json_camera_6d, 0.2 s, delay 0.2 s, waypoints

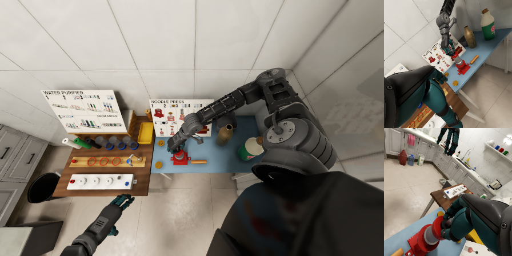R -81 121 723, 1 47 88, -91 37 -18, 23, tips 15 27 125, 24 64 126, 7 65 125, -10 43 56. L -269 343 505, -1 45 89, -28 86 -44, 96, tips 15 12 123, 21 -106 124, 4 -106 125, -13 -107 122. Base. Head -60 63. Camera 917, 0 -45 -89
{"right": {"position": [-0.081, 0.121, 0.723], "rotation": [0.415, 0.802, -0.429, -0.910, 0.372, -0.185], "gripper": 0.023, "thumb": [0.015, 0.027, 0.125], "index": [0.024, 0.064, 0.126], "middle": [0.007, 0.065, 0.125], "ring": [-0.010, 0.043, 0.056]}, "left": {"position": [-0.269, 0.343, 0.505], "rotation": [0.960, 0.252, -0.121, -0.279, 0.855, -0.437], "gripper": 0.096, "thumb": [0.015, 0.012, 0.123], "index": [0.021, -0.106, 0.124], "middle": [0.004, -0.106, 0.125], "ring": [-0.013, -0.107, 0.122]}, "base": [0.000, 0.000, 0.000], "head": [-1.047, 1.101]}

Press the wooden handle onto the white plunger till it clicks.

{"right": {"position": [-0.081, 0.108, 0.696], "rotation": [0.288, 0.846, -0.450, -0.958, 0.256, -0.131], "gripper": 0.045, "thumb": [0.015, 0.017, 0.125], "index": [0.024, 0.076, 0.126], "middle": [0.007, 0.076, 0.125], "ring": [-0.010, 0.040, 0.063]}, "left": {"position": [-0.268, 0.342, 0.504], "rotation": [0.960, 0.252, -0.121, -0.279, 0.855, -0.437], "gripper": 0.096, "thumb": [0.015, 0.012, 0.123], "index": [0.021, -0.106, 0.124], "middle": [0.004, -0.106, 0.125], "ring": [-0.013, -0.107, 0.122]}, "base": [0.000, 0.000, 0.000], "head": [-1.045, 1.101]}
